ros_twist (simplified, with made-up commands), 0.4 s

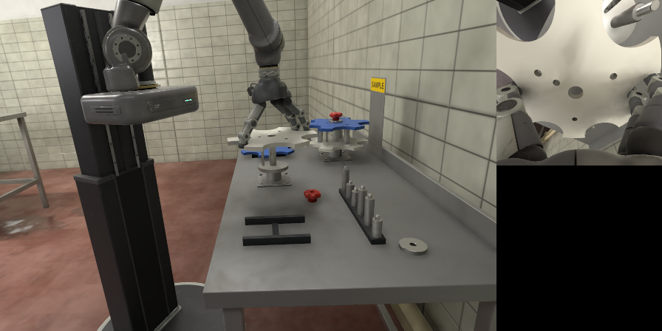R 390 197 197, 1 1 -100, 45 89 2, 152, tips 0 -109 164, 30 114 163, 0 96 174, -30 112 163. Base. Camera 775 -623 401, -48 82 -30, 87 48 -7

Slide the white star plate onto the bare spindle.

twist: {linear: {x: -0.088, y: 0.193, z: 0.092}, angular: {x: -0.02, y: -0.01, z: -0.25}}
gripper: {position: 0.152}
thumb: {thumb_x: 0.000, thumb_y: 0.000, thumb_z: 0.000}
index: {index_x: 0.000, index_y: 0.000, index_z: 0.000}
middle: {middle_x: 0.000, middle_y: 0.000, middle_z: 0.000}
ring: {ring_x: 0.000, ring_y: 0.000, ring_z: 0.000}
cmd_vel: {linear: {x: 0.000, y: 0.000}, angular: {z: 0.000}}
